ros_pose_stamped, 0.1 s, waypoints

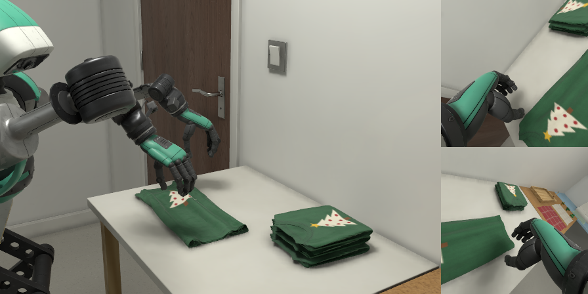R 473 -63 129, 8 6 -99, 82 -57 4, 47, tips 15 16 124, 21 77 125, 4 78 125, -13 78 121, -28 80 109. L 587 173 128, 1 -1 -100, -100 4 -1, 46, tips 15 -16 125, 21 -77 125, 4 -78 125, -13 -78 121, -28 -80 109. Base. Camera 285 -1195 593, 24 92 -30, 97 -25 1
right_pose: {position: {x: 0.4726, y: -0.0635, z: 0.1295}, orientation: {x: -0.886, y: -0.461, z: -0.051, w: 0.006}}
right_gripper: {position: 0.0467}
right_thumb: {thumb_x: 0.0150, thumb_y: 0.0158, thumb_z: 0.1244}
right_index: {index_x: 0.0209, index_y: 0.0774, index_z: 0.1254}
right_middle: {middle_x: 0.0039, middle_y: 0.0777, middle_z: 0.1250}
right_ring: {ring_x: -0.0125, ring_y: 0.0781, ring_z: 0.1214}
right_little: {little_x: -0.0276, little_y: 0.0801, little_z: 0.1094}
left_pose: {position: {x: 0.5871, y: 0.1730, z: 0.1280}, orientation: {x: -0.693, y: 0.721, z: -0.004, w: 0.000}}
left_gripper: {position: 0.0464}
left_thumb: {thumb_x: 0.0151, thumb_y: -0.0162, thumb_z: 0.1247}
left_index: {index_x: 0.0206, index_y: -0.0775, index_z: 0.1253}
left_middle: {middle_x: 0.0036, middle_y: -0.0778, middle_z: 0.1252}
left_ring: {ring_x: -0.0126, ring_y: -0.0779, ring_z: 0.1214}
left_little: {little_x: -0.0276, little_y: -0.0799, little_z: 0.1091}
base: {forward: 0.0000, left: 0.0000, turn_left: 0.000}

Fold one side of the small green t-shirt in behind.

right_pose: {position: {x: 0.4726, y: -0.0632, z: 0.1294}, orientation: {x: -0.886, y: -0.461, z: -0.050, w: 0.011}}
right_gripper: {position: 0.0469}
right_thumb: {thumb_x: 0.0151, thumb_y: 0.0159, thumb_z: 0.1244}
right_index: {index_x: 0.0211, index_y: 0.0777, index_z: 0.1254}
right_middle: {middle_x: 0.0037, middle_y: 0.0769, middle_z: 0.1255}
right_ring: {ring_x: -0.0125, ring_y: 0.0783, ring_z: 0.1211}
right_little: {little_x: -0.0273, little_y: 0.0788, little_z: 0.1092}
left_pose: {position: {x: 0.5898, y: 0.1650, z: 0.1271}, orientation: {x: -0.659, y: 0.752, z: -0.004, w: -0.004}}
left_gripper: {position: 0.0472}
left_thumb: {thumb_x: 0.0150, thumb_y: -0.0155, thumb_z: 0.1243}
left_index: {index_x: 0.0214, index_y: -0.0789, index_z: 0.1261}
left_middle: {middle_x: 0.0039, middle_y: -0.0782, middle_z: 0.1255}
left_ring: {ring_x: -0.0126, ring_y: -0.0779, ring_z: 0.1212}
left_little: {little_x: -0.0275, little_y: -0.0796, little_z: 0.1090}
base: {forward: 0.0001, left: 0.0005, turn_left: -0.001}
